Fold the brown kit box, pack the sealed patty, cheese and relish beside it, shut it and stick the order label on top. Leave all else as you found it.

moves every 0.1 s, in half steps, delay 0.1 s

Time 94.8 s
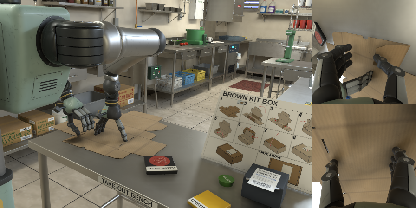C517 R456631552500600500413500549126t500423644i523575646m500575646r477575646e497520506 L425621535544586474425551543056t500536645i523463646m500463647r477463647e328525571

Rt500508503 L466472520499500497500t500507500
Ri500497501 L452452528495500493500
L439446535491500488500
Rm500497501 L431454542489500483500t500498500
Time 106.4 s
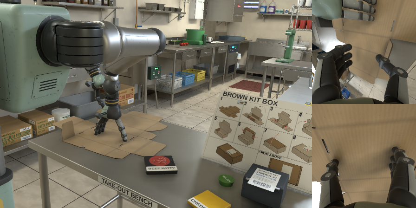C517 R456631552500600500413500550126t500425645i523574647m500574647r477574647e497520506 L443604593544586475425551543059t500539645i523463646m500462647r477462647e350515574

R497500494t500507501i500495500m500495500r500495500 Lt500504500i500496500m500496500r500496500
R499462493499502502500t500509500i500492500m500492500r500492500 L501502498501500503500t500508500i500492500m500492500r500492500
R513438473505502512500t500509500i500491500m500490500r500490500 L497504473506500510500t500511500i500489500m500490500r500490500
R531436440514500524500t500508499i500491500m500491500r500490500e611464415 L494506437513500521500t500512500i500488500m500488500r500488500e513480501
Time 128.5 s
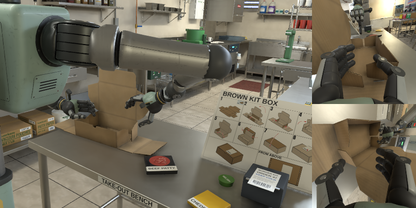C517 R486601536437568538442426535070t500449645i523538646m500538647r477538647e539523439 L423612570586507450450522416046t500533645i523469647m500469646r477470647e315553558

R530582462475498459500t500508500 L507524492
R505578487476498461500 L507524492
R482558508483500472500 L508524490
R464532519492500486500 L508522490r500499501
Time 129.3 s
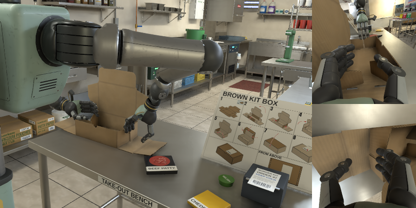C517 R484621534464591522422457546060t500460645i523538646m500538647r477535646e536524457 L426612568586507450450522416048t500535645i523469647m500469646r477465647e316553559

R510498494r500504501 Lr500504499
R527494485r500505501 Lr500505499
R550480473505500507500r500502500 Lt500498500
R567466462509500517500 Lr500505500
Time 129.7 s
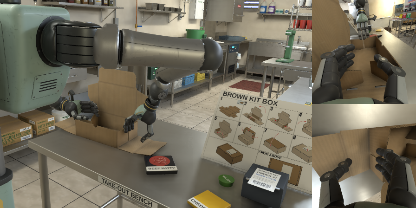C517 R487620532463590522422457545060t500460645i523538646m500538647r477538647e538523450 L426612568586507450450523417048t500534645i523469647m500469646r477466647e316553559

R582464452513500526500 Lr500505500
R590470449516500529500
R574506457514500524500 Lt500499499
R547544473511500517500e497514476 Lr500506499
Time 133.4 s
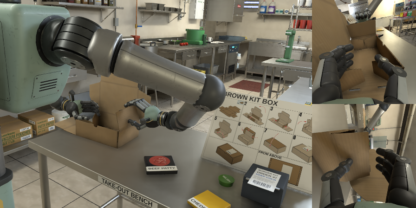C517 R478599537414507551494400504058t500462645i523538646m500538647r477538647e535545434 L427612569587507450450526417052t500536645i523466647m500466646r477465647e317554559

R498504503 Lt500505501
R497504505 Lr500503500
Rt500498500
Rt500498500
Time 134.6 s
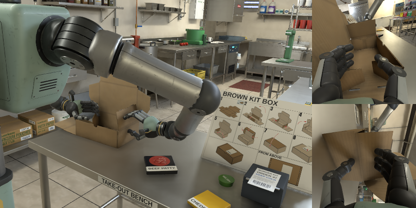C517 R477614537415518550485402509046t500468645i523532646m500532647r477532647e534548438 L427612569587507450450526417052t500536645i523466647m500466646r477466647e317554559

R486514508478500461500t500498500 Lr500500501
R484510507475500459500 Lt500505500r500500501
R483508509473500458500e511446534 Lr500501500
R483510509474500456500i500498500 Lr500501499
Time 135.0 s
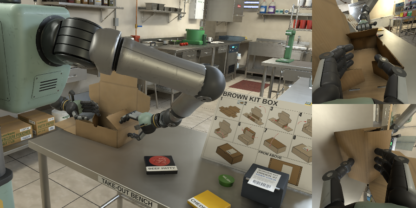C517 R475617538425549545458413525049t500466645i523533646m500533647r477533647e537538443 L427612569587507450450526417052t500536645i523466647m500466646r477465647e317554559

R483512511472500455500i500498500m500498500r500499500
R481514510472500455500
R483514509472500455500r500498500
R484514507472500455500m500498500
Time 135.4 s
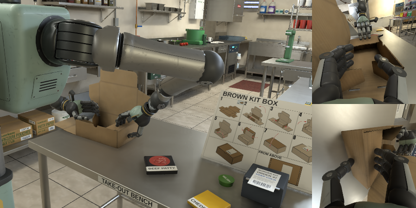C517 R472619540446578533433437540049t500466645i523533646m500533647r477533647e536530455 L427612569586507450450526417052t500536645i523466647m500466646r477466646e317554559

R484514507472500455500
R485516506472500455500e456464608 Lt500506501
R487516507472500455500i500498500m500498500e441464618
R490514506476500461500m500498500r500498500
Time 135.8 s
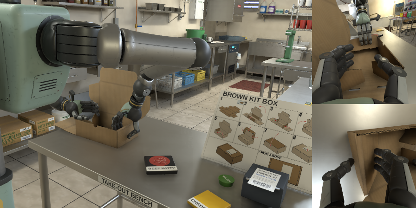C517 R470622541475596515418471549048t500466645i523532646m500532647r477532647e527522477 L427612569587506450450526417052t500536645i523466647m500466646r477466646e317554559

R494508503486500476500 Lr500499500
hold
Ri500499501
hold
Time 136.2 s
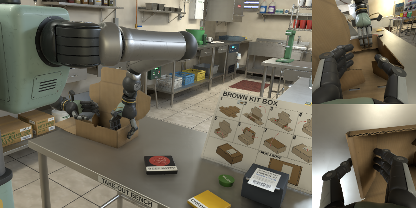C517 R470623541485598509415483550048t500466645i523532647m500532647r477532647e522521484 L427612569587506450450526417052t500536645i523466647m500466646r477465646e317554559

Lt500505500
R500502500498500499500t500502500i500499500 Lr500501500
R503506499497500496500t500505500m500499500r500499500
R506508497497500494500m500499500r500499500
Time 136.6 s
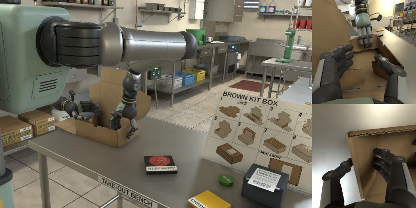C517 R470624541486599508415484550046t500467645i523531647m500531647r477532647e521521485 L427612569587506450450526417052t500536645i523466647m500466646r477465646e317554559

R506510497495500493500t500505500m500500499r500500499
R506512497495500493500t500505500m500501500r500500499
R506512497t500505500m500501500r500501500 Lr500502501
R509510496t500505500
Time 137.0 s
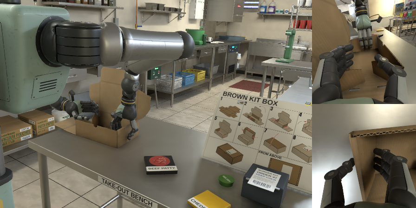C517 R471626540491599506414489551041t500473645i523531647m500532646r477532646e520521487 L427612569587506450450526417052t500536645i523466647m500466646r477465647e317554559

R510506494503500504500t500505500
R510504494506500510500t500505500 Lr500502500
R512500495508500514500t500505500 Lt500506500
R509498496511500517500t500505500i500499499
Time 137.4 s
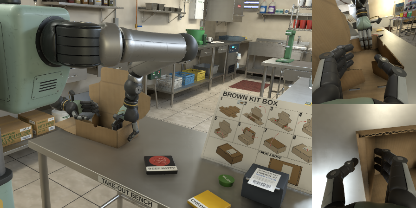C517 R473626539485598509415482550037t500478645i523532647m500533647r477533647e524522481 L427612569587506450451526417052t500536645i523466647m500466646r477466647e317554559

R509498496511500517500t500505500
R507500495511500517500t500505500 Lr500501499
R506500497511500517500t500505500i500499500
R505498498509500517500t500505500
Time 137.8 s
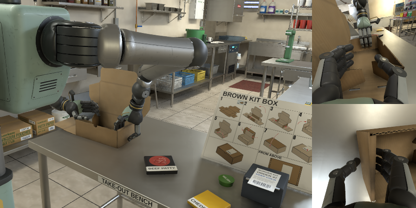C517 R474626539472595517419468548032t500483645i523533647m500533647r477533647e530525471 L427612569587506450451526417052t500536645i523466647m500466646r477466647e317554559

R504498500t500505500
R503498499503500504500t500505500i500499500
Rt500505500
Rt500501500
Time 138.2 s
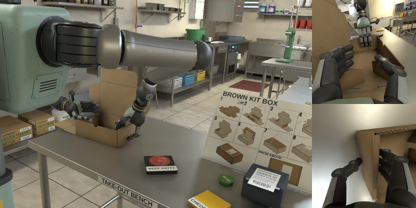C517 R475626538468593519420463547028t500488645i523533647m500533647r477534647e531526468 L427612569587506450450526417052t500536645i523466647m500466646r477466646e317554559

Rt500508496i500494499m500494499r500494499
R500500500503500504500t500516491i500488497m500489498r500489498
R502500501503500506500t500522488i500485497m500486497r500486497 Lt500506501
R502498501504500509500i500489497
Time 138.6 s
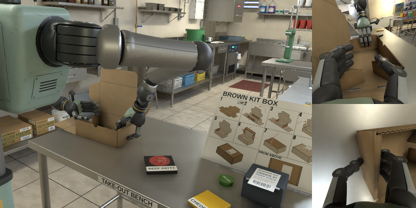C517 R475627538466592520421461547015t500493642i523526645m500526645r477526645e532527466 L427612569587506450450526417052t500536645i523466647m500466646r477466646e317554559

R498494503506500510500t500518490i500491498m500491498r500491498
R495494504t500516492i500494499m500493499r500493499 Lr500500501
Ri500494499
Rr500494499 Lt500504500
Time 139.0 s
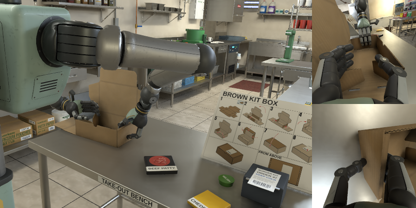C517 R476626538463590522423457546005t500498641i523521645m500521645r477521645e533528464 L427612569586507450450525417053t500537645i523466647m500466646r477465647e317554559

Rt500516492i500494499m500494499r500493499
R493496505501498498500m500493499
R492498507496498491500m500493498r500493498 Lt500504500
R489500508491500483500t500517491i500493498e480482548 Lr500502499
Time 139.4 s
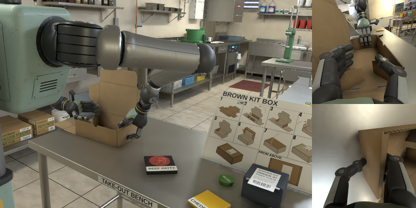C517 R476627538466592521421460547005t500498642i523520645m500521645r477521645e532527466 L427612569586507450450525417053t500537645i523466647m500466646r477465647e317554559

R489502508488500480500i500492498m500492498r500492498 Lt500504500
R489506508487500479500i500493498m500493498r500493498 Lr500502499
R487510507487500479500 Lr500502500
R487512507488500477500 Lt500504501
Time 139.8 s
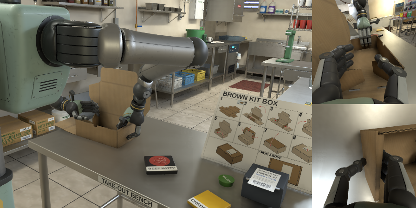C517 R476627538480597512416477550003t500499642i523520645m500520645r477520645e527523476 L427612569586507450450526417052t500536645i523466647m500466646r477465646e317554559

R487516507488500477500t500517490i500492498r500492498
R487518507487500479500
R487518507
R487518507496498495500
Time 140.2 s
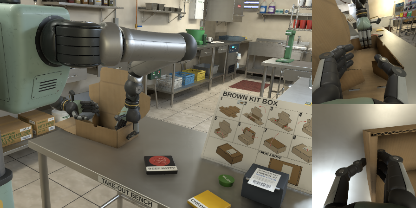C517 R476627538494600505414492551003t500499641i523520645m500520645r477520645e521521485 L427612569586507450450526417052t500536645i523466647m500466646r477465647e317554559

hold
hold
L484524505t500506500i500498500m500498500r500501500
L474520511t500510500i500495500m500495500r500497500
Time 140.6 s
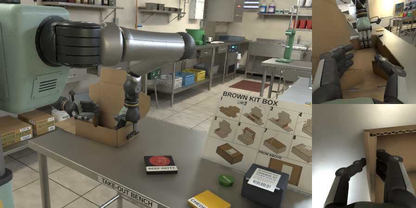C517 R476627538494600504414493551003t500499641i523520645m500520645r477520645e520521486 L427612569587507450450526417052t500535645i523466647m500466646r477466647e317554559

L467516514t500516499i500491500m500491500r500492500
L465510513t500521499i500489500m500489500r500486500
L474494506t500526498i500488500m500488500r500482499e487484502
R493516501 L489478496t500529497i500488500m500488500r500481499e485478503
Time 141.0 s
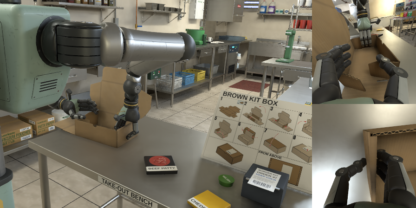C517 R475627539494600504414492550003t500500641i523520645m500521645r477521645e520522486 L422611572587507451451524416074t500546645i523455647m500455647r477454647e314551559

L510468487499496502500t500529495i500488500m500488500r500483499
L527468476501490503500t500521496i500490500m500490500r500492500
L543476469501482507500t500501501r500499501
L554486461500478509500t500491503
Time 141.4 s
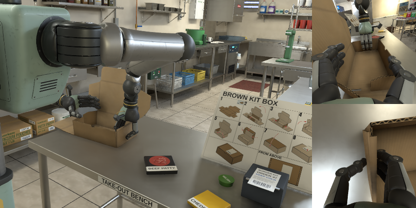C517 R475627539494600504414492550003t500500641i523520645m500521645r477522645e520522486 L427606568590510458456522413112t500572642i523443647m500443647r477440646e309548558

L557488459499476511500t500488503r500502500
L557490459497474510500t500492502
L559488460499474511500
L560492458499476511500
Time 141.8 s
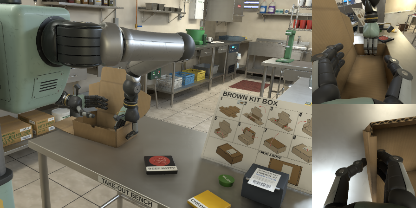C517 R475627539494600504414492550003t500500641i523520645m500521645r477522645e520522486 L440604560595517475472518406101t500561645i523442647m500442647r477442646e307551556

L566498459501484507500e535520508
L569508458502494505500e551524515
L568512460502500505500
L563512461
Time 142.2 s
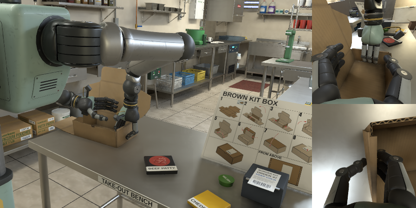C517 R475627539494600505414492550003t500500641i523520645m500521645r477522645e520522486 L455605551596521481477517404100t500560645i523442647m500442647r477442646e317556558

L552510467
L540510474
L522512485
L506516497
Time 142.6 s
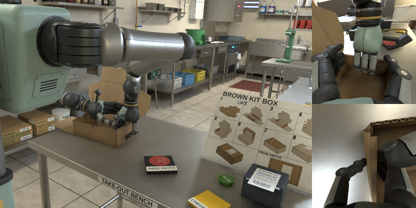C517 R475627539494600505414492550003t500500641i523520645m500521645r477522645e520522486 L464607545596522481477517404100t500560645i523442647m500442647r477442646e324561558

L500520500
L500522500
L500520500
L498524499501500503500e509502500
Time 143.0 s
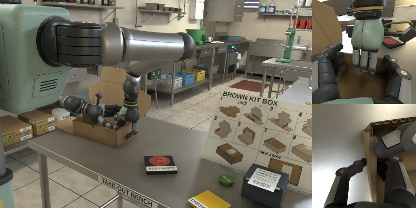C517 R475627539494600505414492550003t500500641i523520645m500521645r477522646e520522486 L464610545596521481477517404100t500560645i523442647m500442647r477442646e325563557

L498530499
L498536499
L498536499
hold
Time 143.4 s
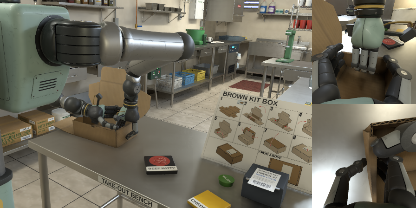C517 R475627539494600505414493551003t500500640i523521645m500521645r477522646e520522486 L464611545596520479476513404099t500559645i523442647m500442647r477442646e327563557

Lt500502500
hold
L498532499
R495516497 L499536497
R495518497 L502540497t500502500
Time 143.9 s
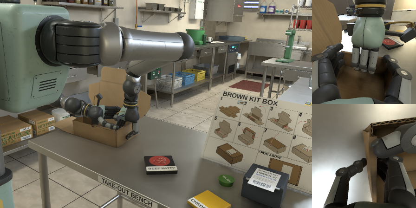C517 R475628539494600505414493551003t500500640i523521645m500521645r477522646e520522486 L465611545596520479476512404099t500559645i523442647m500442647r477442646e327563557

R495520497 L502542497
R495522497 L502546497t500503500
hold
hold
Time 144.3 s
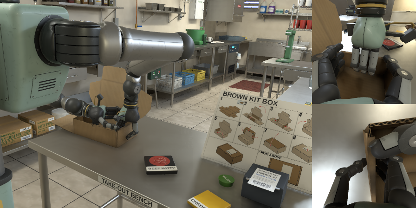C517 R475628539494600505414492551003t500500640i523521645m500521645r477522646e520522486 L465611545596519478476510404099t500559645i523442647m500442647r477442646e328564557

hold
R494514499t500508496i500496499m500495499r500495499 L492522498t500498500i500502499m500503500r500504500
R494508499t500501500i500499500m500499500r500499500 L488498498t500494500i500506499m500507500r500508500
R495504497t500499500i500501500m500501500r500501500 L481476501t500491500i500509500m500510500r500511500
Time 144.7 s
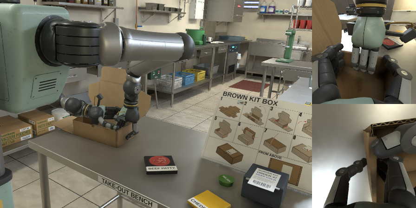C517 R475628539494600504414492550004t500500640i523521646m500522646r477523646e520522486 L464611545595522479476511404095t500557645i523444646m500444647r477445646e326563557

R495500497t500499500 L470460509t500490500i500510500m500511500r500512500
Rt500499500i500501500m500501500r500501500 L445456525509498496500t500492500i500511500m500512500r500512500e450458504
Ri500501500m500501500r500501500 L421470539505500496500t500494500i500512500m500511500r500506500
R497498496t500495500i500505500m500505500r500505500 L407478552506504497500t500494500i500505500m500505500r500505500
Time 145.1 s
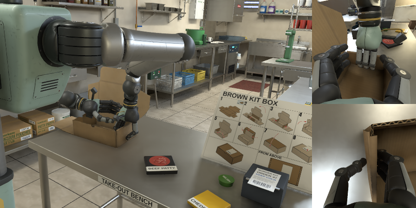C517 R475628539494600504414493551008t500498641i523523646m500524646r477524646e520522487 L453604551596522482478517404073t500548645i523457646m500458647r477458646e314555557

R498494499t500483502i500510500m500508500r500508500 L404484557515510497500t500493500i500505500m500504500r500504500
R496472503497500494500t500476503m500508501 L405484564533518498500t500497500i500501500m500501500r500501500
R493446508494500490500t500480503i500504501m500505501r500504501e475460529 L404486570549528498500t500497500i500505500m500505500r500504500e461436501
R494426506495500493500t500488502m500501501r500500501 L404488570557534497500t500499500i500501500m500501500r500501500e473440503
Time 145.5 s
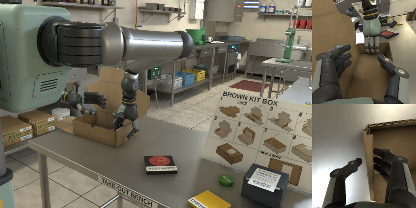C517 R474622540498600502414497551034t500480644i523532646m500531646r477532646e517517490 L432600564593525475466538414065t500544645i523461647m500461647r477460646e302542555

R495416502497500496500i500498500m500499500 L403486572558536498500t500496500i500502500m500501500r500502500e478444502
R484424507i500497500m500498500r500497500e482440513 L407486569558534498500t500493500i500503500m500503500r500503500e486448504
R469440515498500499500i500497500m500497500e468446525 L408490568560536499500t500485498i500507499m500507499r500507499
R449468526t500499500i500497500m500497500r500497499e452474542 L412506559562540500500t500498500i500499500m500499500r500500501
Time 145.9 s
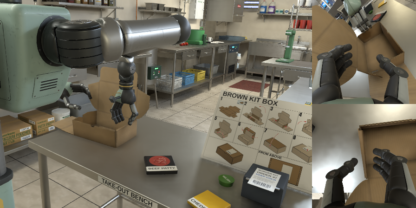C517 R470606542500600500414500551037t500475645i523529646m500530647r477530647e514505492 L411598580586537465449570449055t500538645i523464646m500465647r477464646e297530555

R437496536i500497500m500497500r500497500 L418524548563544503500i500498500m500498500r500498500
R442528534i500497500m500497500r500497500 L424536542563548505500
R454556525i500497500m500497500r500497500 L427544537564550504500m500498500
R475584511m500497500r500497500 L435550530558544502500
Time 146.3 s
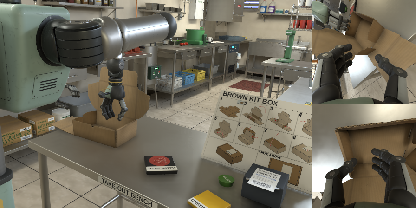C517 R458611550500600499414500551034t500474645i523526646m500527647r477527647e503509502 L393605590573556460441580504058t500538645i523463646m500463646r477462646e301523559

R493598501 L443556524546536500500
R500584496 L463564516523522495500
R500562496 L483568506505510491500
R501544498 L497564498498502492500
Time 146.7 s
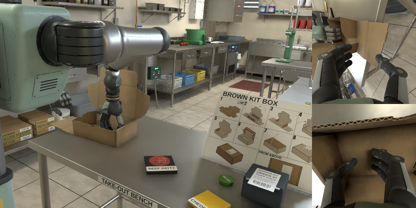C517 R457629550500600499414500551033t500474645i523525646m500525647r477525647e500521504 L384619594568561460447579531058t500539645i523463646m500463646r477462646e306526562

R501534498 L506550494498498495500
R502526497 L508528493499498497500
hold
Rr500500501
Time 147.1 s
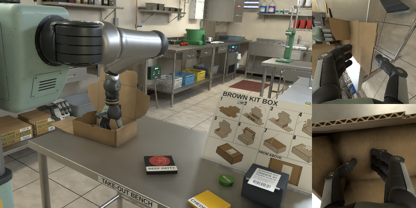C517 R456630550500600500414500551033t500473644i523524646m500524646r477523646e499522505 L385625593570559459450581530059t500539645i523463646m500463646r477462646e309531563

Rt500505499i500498500m500498500r500498500 L502500501
Rt500508499i500497500m500497500r500497500 L503494499503500504500e499486502
Rt500509498i500496499m500496499r500496499 L518470492510500519500
Rt500510498 L540448481519500536500
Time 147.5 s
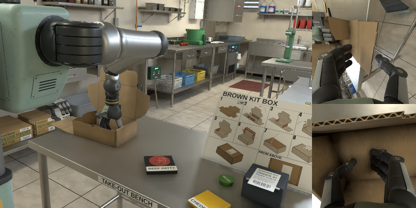C517 R456630551501600500414501551031t500473644i523523646m500523646r477522646e499522505 L386623592567564461445577532059t500539645i523463646m500463646r477462646e308527563

Rt500510498 L570462464527502550500
Rt500507499 L592486450532502554500
Ri500499501m500499501r500499501 L585500453524500539500e570470530
Rt500502501m500500501r500500501 L566502463513500518500
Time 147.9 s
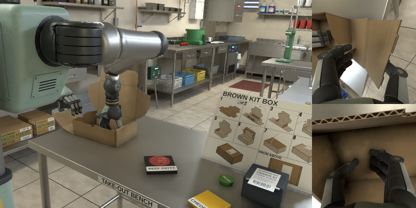C517 R456631551500600500414500550023t500479642i523521645m500520645r477520645e499522505 L402620584540588477423547544060t500540645i523463646m500462646r477462646e317517568

R504522493500502500500t500500501i500500501m500501501r500501501 L554502468505500507500
Rt500499501i500501501m500502501r500502501 L549504470503500504500
Rt500498502i500502502 L534504480
Rt500497502m500503502r500503502 L514502492
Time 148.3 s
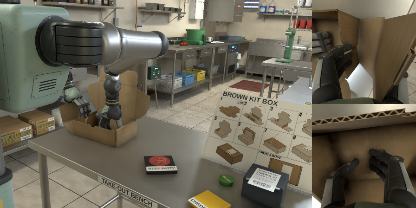C517 R456631551500600501414499551023t500479642i523521645m500520645r477520645e500522504 L411620579537591479421542545060t500540645i523463646m500462646r477462646e324517570

L491498504t500499500
Rt500496502i500503501 L474498513498500499500t500499500
Rr500504501 L460494523495500493500
Rm500504501 L446490532490500485500t500499500
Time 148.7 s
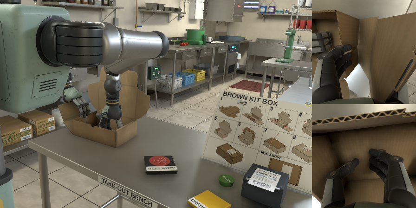C517 R456630551500600501414499551023t500479643i523521645m500520645r477520645e500522504 L406619581539589478423545545059t500539645i523463646m500462646r477462646e319517569

L428488540484500475500
Rt500495502 L415490547480500466500
Ri500503502 L417506546477500460500e461526480
L433524538475500459500t500501500
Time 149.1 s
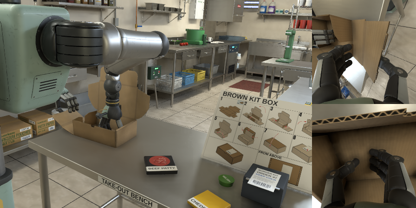C517 R456630551500600501414500551024t500479642i523521645m500521645r477521645e500522504 L389618591559573466436568537059t500539645i523463646m500462646r477462646e307521563

L463538521482500467500
L491544504490500481500
L504528497495500493500
L504508497
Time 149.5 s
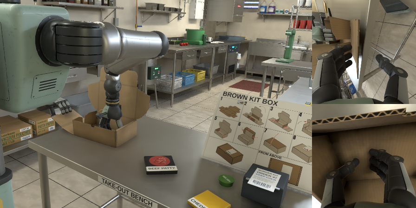C517 R456631551500600501414499551024t500479642i523521645m500521645r477521645e500522504 L385625593570559459449581530059t500540645i523463646m500462646r477462646e309530563

L502500497500500500500
L501500498
L506496497
L527486485498500499500
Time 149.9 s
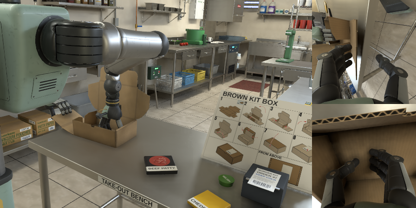C517 R456631551500600501414499551024t500479642i523521645m500521645r477521645e500522504 L385625593570559459449581530060t500540645i523463646m500462646r477462646e309530563

L547472473497500496500
L553462470498500495500
L549452470496500491500
L538444477492500486500
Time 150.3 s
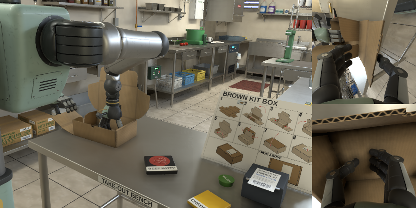C517 R456631551500600501414499551024t500479642i523521645m500521645r477521645e500522504 L395618587572555458453584528060t500540645i523463646m500462646r477462646e307529562

L529438484487500479500
L530438482483500472500t500499500
L537444479482500470500
L547454473481500469500
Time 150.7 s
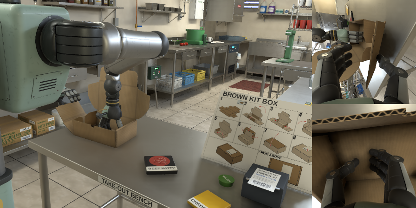C517 R456631551500600501414499551024t500479642i523521645m500521645r477521645e500522504 L402605583581536453469593518060t500541645i523463646m500462646r477462646e304531560

L553462470480500466500t500498500
L558476466482498467500
L556488465483498472500
L536496476489500483500
